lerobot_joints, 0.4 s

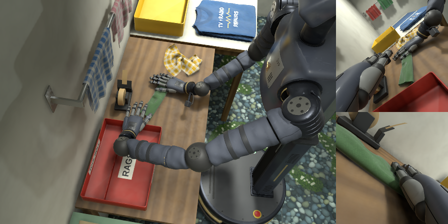R joints 0 20 -37 76 119 45 -79, 500 -232 738, 44 -15 -89, 84 -29 46, 30, tips 56 104 75, 27 143 97, 4 153 102, -17 145 98, -40 123 85. L joints 58 19 -81 37 -42 66 74, 583 71 882, -3 -37 -93, 8 92 -37, 30, tips 56 -104 74, 27 -144 97, 4 -153 102, -17 -144 98, -40 -123 85. Torso joints 825. Base. Camera 427 765 2099, 3 -54 -84, -99 -10 3
{"right_j1.pos": 0.2, "right_j2.pos": 19.7, "right_j3.pos": -37.1, "right_j4.pos": 76.0, "right_j5.pos": 119.2, "right_j6.pos": 44.8, "right_j7.pos": -79.2, "right_grip.pos": 31, "right_thumb_x.pos": 56.0, "right_thumb_y.pos": 103.7, "right_thumb_z.pos": 74.6, "right_index_x.pos": 26.8, "right_index_y.pos": 143.1, "right_index_z.pos": 96.8, "right_middle_x.pos": 4.4, "right_middle_y.pos": 153.5, "right_middle_z.pos": 101.8, "right_ring_x.pos": -17.5, "right_ring_y.pos": 144.8, "right_ring_z.pos": 97.6, "right_little_x.pos": -39.8, "right_little_y.pos": 122.9, "right_little_z.pos": 85.1, "left_j1.pos": 58.2, "left_j2.pos": 18.7, "left_j3.pos": -80.9, "left_j4.pos": 36.6, "left_j5.pos": -42.0, "left_j6.pos": 65.7, "left_j7.pos": 74.2, "left_grip.pos": 31, "left_thumb_x.pos": 55.8, "left_thumb_y.pos": -103.9, "left_thumb_z.pos": 74.3, "left_index_x.pos": 27.1, "left_index_y.pos": -143.7, "left_index_z.pos": 97.0, "left_middle_x.pos": 4.3, "left_middle_y.pos": -153.5, "left_middle_z.pos": 101.8, "left_ring_x.pos": -17.4, "left_ring_y.pos": -144.3, "left_ring_z.pos": 97.7, "left_little_x.pos": -39.7, "left_little_y.pos": -122.8, "left_little_z.pos": 84.9, "t1.pos": 825.2, "forward.pos": 0.0, "left.pos": 0.0, "turn_left.pos": 0.0}

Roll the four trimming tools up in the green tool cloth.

{"right_j1.pos": 2.1, "right_j2.pos": 19.0, "right_j3.pos": -37.0, "right_j4.pos": 73.4, "right_j5.pos": 120.0, "right_j6.pos": 44.0, "right_j7.pos": -79.9, "right_grip.pos": 33, "right_thumb_x.pos": 56.3, "right_thumb_y.pos": 101.6, "right_thumb_z.pos": 76.9, "right_index_x.pos": 27.0, "right_index_y.pos": 143.1, "right_index_z.pos": 96.6, "right_middle_x.pos": 4.3, "right_middle_y.pos": 153.0, "right_middle_z.pos": 102.1, "right_ring_x.pos": -17.3, "right_ring_y.pos": 144.7, "right_ring_z.pos": 97.5, "right_little_x.pos": -39.8, "right_little_y.pos": 122.8, "right_little_z.pos": 85.2, "left_j1.pos": 58.2, "left_j2.pos": 18.4, "left_j3.pos": -80.8, "left_j4.pos": 35.9, "left_j5.pos": -42.0, "left_j6.pos": 66.0, "left_j7.pos": 74.0, "left_grip.pos": 31, "left_thumb_x.pos": 56.7, "left_thumb_y.pos": -103.6, "left_thumb_z.pos": 74.5, "left_index_x.pos": 27.2, "left_index_y.pos": -143.7, "left_index_z.pos": 96.9, "left_middle_x.pos": 4.3, "left_middle_y.pos": -153.0, "left_middle_z.pos": 102.0, "left_ring_x.pos": -17.3, "left_ring_y.pos": -144.2, "left_ring_z.pos": 97.8, "left_little_x.pos": -39.7, "left_little_y.pos": -122.9, "left_little_z.pos": 84.8, "t1.pos": 824.9, "forward.pos": 0.0, "left.pos": 0.0, "turn_left.pos": 0.0}
